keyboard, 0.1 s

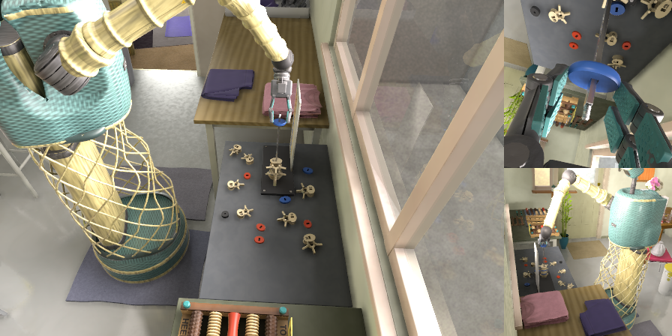R 113 794 1033, -3 76 -64, 100 0 -5, 51. Base. Camera 1171, 0 72 69, 100 0 0

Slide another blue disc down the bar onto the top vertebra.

> f20 x4
